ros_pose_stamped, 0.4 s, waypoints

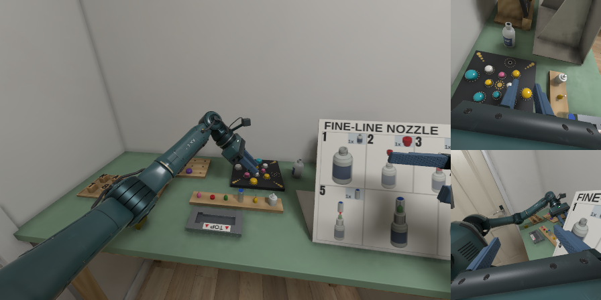R 388 -229 1062, 12 99 -7, 99 -12 -11, 110. L 620 21 893, 2 -71 -70, -100 -3 0, 31. Base. Camera 119 19 1212, 87 18 -46, 20 -98 0
right_pose: {position: {x: 0.3879, y: -0.2289, z: 1.0621}, orientation: {x: -0.574, y: -0.453, z: -0.483, w: 0.482}}
right_gripper: {position: 0.1100}
left_pose: {position: {x: 0.6196, y: 0.0207, z: 0.8928}, orientation: {x: 0.661, y: -0.643, z: 0.278, w: 0.267}}
left_gripper: {position: 0.0311}
base: {forward: 0.0000, left: 0.0000, turn_left: 0.000}

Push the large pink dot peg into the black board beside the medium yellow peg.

right_pose: {position: {x: 0.3879, y: -0.2291, z: 1.0620}, orientation: {x: -0.574, y: -0.453, z: -0.483, w: 0.482}}
left_pose: {position: {x: 0.6639, y: 0.0389, z: 0.9334}, orientation: {x: 0.738, y: -0.549, z: 0.316, w: 0.233}}
base: {forward: -0.0002, left: 0.0001, turn_left: 0.000}
